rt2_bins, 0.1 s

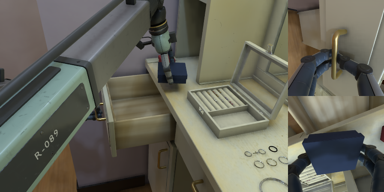R 772 -94 915, 24 -19 -95, 87 47 13, 89, tips 0 -55 146, 12 51 147, -12 52 147. L 636 126 735, 57 -58 -58, 41 -42 81, 0, tips 0 4 143, 12 -3 145, -12 -3 145. Camera 99 -402 1287, 72 44 -54, 52 -85 0

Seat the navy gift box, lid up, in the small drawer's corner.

0 124 131 128 128 128 114 104 128 128 128 128 128 128 128 128 128 128 128 128 128 128 128 255 128 128 128 128 128 128 128 128 128
